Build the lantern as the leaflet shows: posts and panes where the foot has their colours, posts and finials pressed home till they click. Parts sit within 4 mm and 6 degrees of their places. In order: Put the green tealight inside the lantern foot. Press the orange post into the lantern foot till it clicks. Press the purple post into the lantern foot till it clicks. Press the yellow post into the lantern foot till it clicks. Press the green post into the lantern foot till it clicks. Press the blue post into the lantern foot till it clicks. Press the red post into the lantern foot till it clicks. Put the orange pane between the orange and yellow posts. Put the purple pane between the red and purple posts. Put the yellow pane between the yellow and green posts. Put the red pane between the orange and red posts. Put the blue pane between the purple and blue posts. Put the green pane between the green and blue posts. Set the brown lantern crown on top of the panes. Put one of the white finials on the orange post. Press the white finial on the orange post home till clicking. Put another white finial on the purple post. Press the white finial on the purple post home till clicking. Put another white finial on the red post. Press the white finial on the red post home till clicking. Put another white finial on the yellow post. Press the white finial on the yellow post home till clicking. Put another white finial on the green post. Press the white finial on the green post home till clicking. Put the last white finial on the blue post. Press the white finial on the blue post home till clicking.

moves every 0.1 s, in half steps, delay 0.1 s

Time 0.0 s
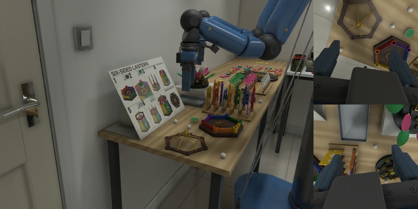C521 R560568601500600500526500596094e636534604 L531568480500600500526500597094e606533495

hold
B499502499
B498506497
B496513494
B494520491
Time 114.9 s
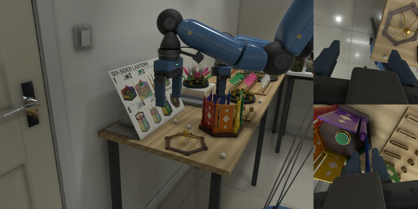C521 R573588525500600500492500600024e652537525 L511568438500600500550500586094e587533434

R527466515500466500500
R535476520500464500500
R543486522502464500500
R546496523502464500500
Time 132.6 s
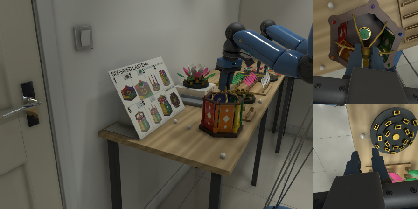C521 R642579591500600499410500543024e679541523 L572578508493599512587500549019e619540438

hold
L500500500
hold
L500492498
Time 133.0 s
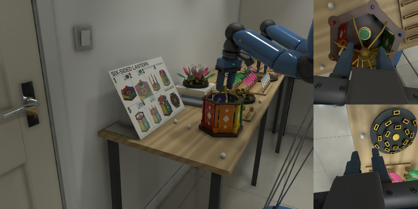C521 R642579591500600499410500543024e679541523 L572578508493599512587500549045e619540438

L500476498
L499464494
L497458486500496500500
L494466469498492498487
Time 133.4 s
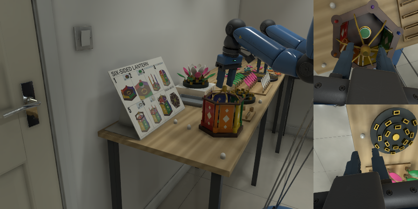C521 R642579591500600499410500543024e679541523 L572574508493599512587500549045e619540438

L489486447497486496500
L487510427497482496500
L485530413495478497500
L481542408493478497500
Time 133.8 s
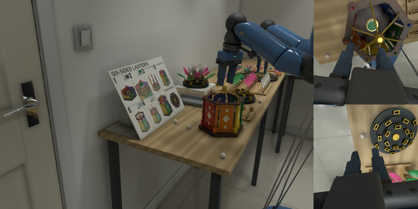C521 R642579591500600499410500543024e679541523 L569571497494599510582499557039e621541434

L484550409493478497500
L484554411495478497500
L482554412495478497500
L483556414495478497500
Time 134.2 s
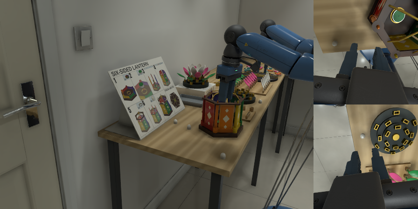C521 R642579591500600499410500543024e679541523 L566581477496600505571499570032e630540426

L483558416495478497500
L486564419495480497500
L485572426496482499500
L487578437496484499500
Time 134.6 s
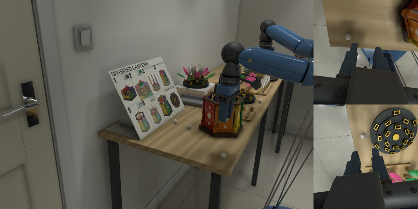C521 R642579591500600499410500543024e679541523 L562594459498600502559499581032e636540426

L490580451498488498500
L492570469498492498500
L495552485
L499530494
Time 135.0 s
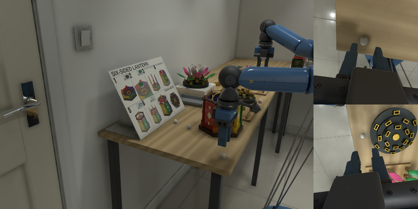C521 R642579591500600499410500543024e679541523 L560611448500600500551500586032e636540428

L500512500
hold
hold
hold
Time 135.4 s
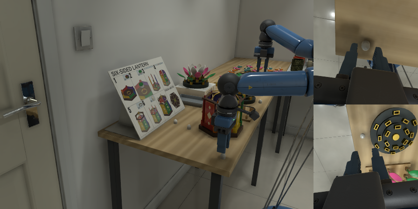C521 R642579591500600499410500543024e679541523 L560615447500600500550500586032e636540428

L502514500
L504528499502500500500
L504532499
L502528500
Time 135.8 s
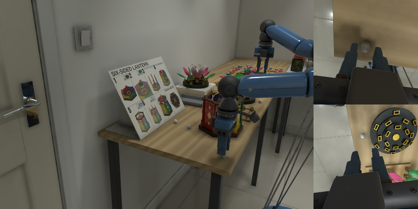C521 R642579591500600499410500543024e679541523 L560618447500600500550500586032e635540428

L500518500
hold
hold
L500498500500500500469
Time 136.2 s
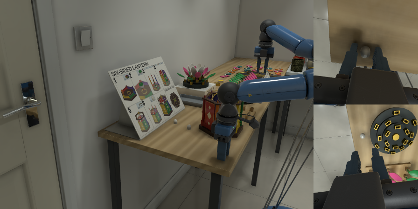C521 R642579591500600499410500543024e679541523 L560622447500600501550499586032e635540429

hold
hold
hold
hold
hold
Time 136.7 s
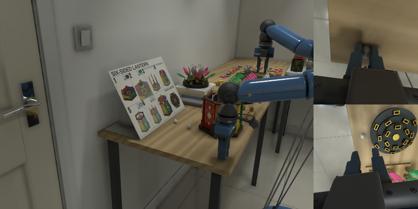C521 R642579591500600499410500543024e679541523 L560622447500600501550499586017e635540429

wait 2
L500486500
L500466500
L502442508
L502422518
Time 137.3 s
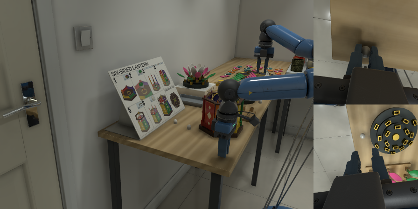C521 R641579591500600499410500543024e679541523 L560617447500600501550499586017e636540428

L503416534500500500500
L504418550
L503424565
L503430573
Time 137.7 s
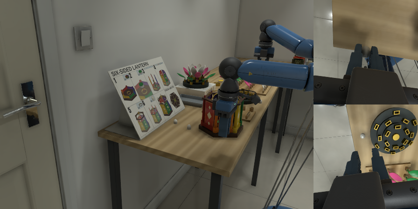C521 R642579591500600499410500543024e679541523 L561601454499600500550500586017e636540427

L502436579
L503442583
L501446587
L503450587
